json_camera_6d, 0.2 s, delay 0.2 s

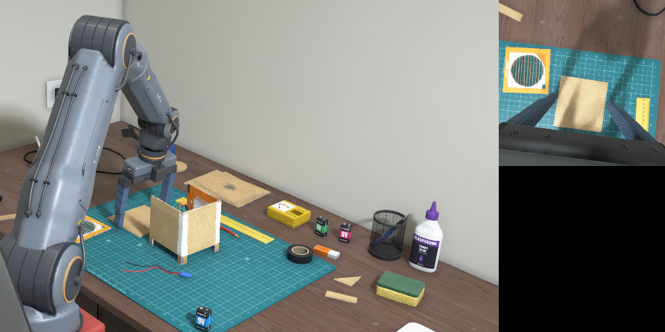R -271 118 2003, -22 84 51, 69 -23 68, 128. Camera 937, 8 -92 -39
{"arm": {"position": [-0.271, 0.118, 2.003], "rotation": [-0.689, -0.498, 0.527, 0.691, -0.233, 0.684], "gripper": 0.128}}

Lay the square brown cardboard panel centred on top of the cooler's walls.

{"arm": {"position": [-0.271, 0.124, 2.007], "rotation": [-0.690, -0.496, 0.527, 0.692, -0.237, 0.682], "gripper": 0.128}}
